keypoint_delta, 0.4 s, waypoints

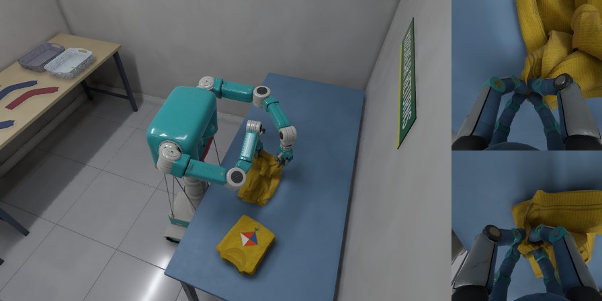R 115 1253 1079, 7 100 6, 15 5 -99, 6, tips 0 -10 120, 8 0 119, 0 10 119, -9 0 120. L 265 1252 1004, 1 100 -4, -99 0 -12, 5, tips 0 10 118, 6 0 117, 0 -8 118, -10 0 119. Base. Camera 1383, -3 75 66, 100 4 0

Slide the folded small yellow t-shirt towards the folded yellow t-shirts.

R500500499501501493499500506t500522482i469500472m500468472r533500470 L500500500505500500496500499t500481486i474500476m500529474r530500475 B493510387
